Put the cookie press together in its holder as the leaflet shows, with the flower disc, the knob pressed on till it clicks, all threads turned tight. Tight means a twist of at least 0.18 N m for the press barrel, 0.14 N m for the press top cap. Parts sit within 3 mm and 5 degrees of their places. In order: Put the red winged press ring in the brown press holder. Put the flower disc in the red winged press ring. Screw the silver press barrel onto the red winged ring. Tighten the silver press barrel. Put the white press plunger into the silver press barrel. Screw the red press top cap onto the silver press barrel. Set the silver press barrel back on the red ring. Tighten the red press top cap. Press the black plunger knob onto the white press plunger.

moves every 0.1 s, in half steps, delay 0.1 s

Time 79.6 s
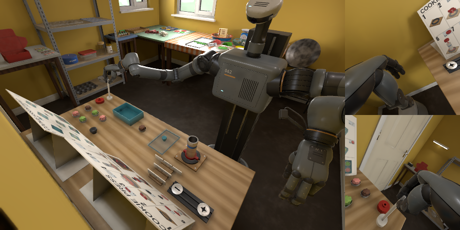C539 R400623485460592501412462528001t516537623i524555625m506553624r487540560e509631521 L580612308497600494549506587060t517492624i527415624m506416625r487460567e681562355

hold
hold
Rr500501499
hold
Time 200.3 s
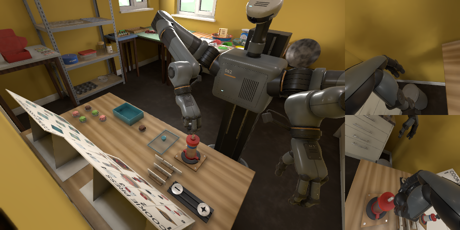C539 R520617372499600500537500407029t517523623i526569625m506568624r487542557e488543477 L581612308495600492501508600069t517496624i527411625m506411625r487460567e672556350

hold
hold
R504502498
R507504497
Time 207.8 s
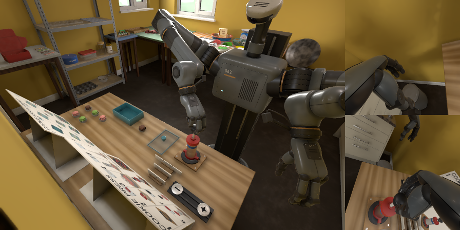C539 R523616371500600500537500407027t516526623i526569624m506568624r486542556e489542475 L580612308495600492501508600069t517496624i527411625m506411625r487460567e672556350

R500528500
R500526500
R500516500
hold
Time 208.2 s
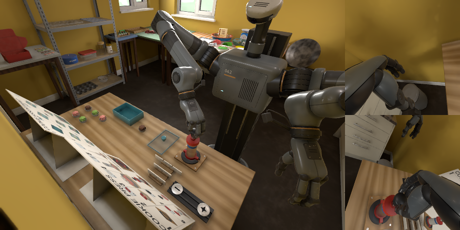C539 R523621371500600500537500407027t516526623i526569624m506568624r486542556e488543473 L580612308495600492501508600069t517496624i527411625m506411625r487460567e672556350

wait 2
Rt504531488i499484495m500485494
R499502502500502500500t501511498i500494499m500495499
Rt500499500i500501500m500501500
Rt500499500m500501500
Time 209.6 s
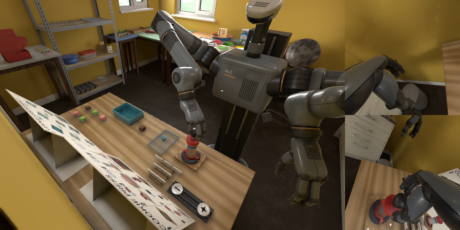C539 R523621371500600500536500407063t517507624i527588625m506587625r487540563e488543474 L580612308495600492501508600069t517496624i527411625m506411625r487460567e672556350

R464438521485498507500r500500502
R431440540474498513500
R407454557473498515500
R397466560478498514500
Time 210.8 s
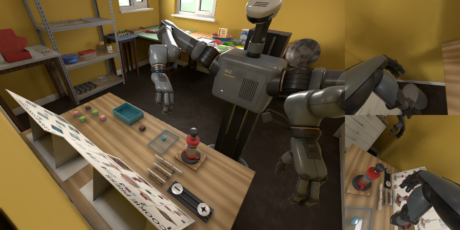C539 R489605390484596476538484409070t517503624i528590625m506590625r487540566e492558511 L580612309495600492501508600069t517496624i527411625m506411625r487460567e672556350

hold
hold
hold
hold
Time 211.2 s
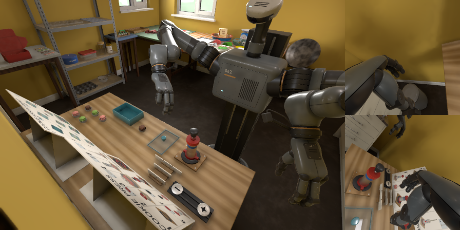C539 R490605390484596477538484409070t517503624i528590625m506590625r487540566e492558511 L580612308495600492501508600069t517496624i527411625m506411625r487460567e672556350

hold
hold
hold
hold
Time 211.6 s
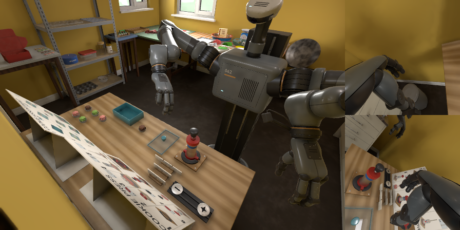C539 R490605390484596477538484409070t517503624i528590625m506590625r487540566e492558511 L580612308495600492501508600069t517496624i527411625m506411625r487460567e672556350

hold
hold
hold
hold
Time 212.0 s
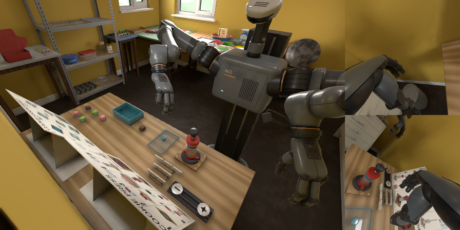C539 R490605390484596477538484409070t517503624i528590625m506590625r487540566e492558511 L580612308495600492501508600069t517496624i527411625m506411625r487460567e672556350

done
